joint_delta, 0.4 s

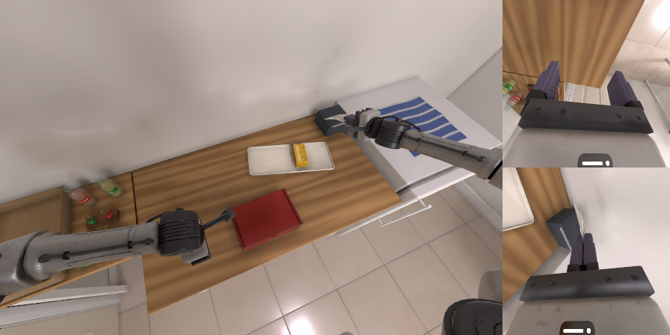R joints 48 81 -73 95 17 -15 -19, 555 -561 220, 87 -2 -49, 49 -1 87, 0. L joints 81 30 -102 129 69 -83 11, 354 73 204, 7 0 -100, -100 1 -7, 80. Torso joints 512. Base. Camera 221 -25 764, 45 -19 -87, -38 -92 0

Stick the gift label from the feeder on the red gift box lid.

R550441461602478338527499
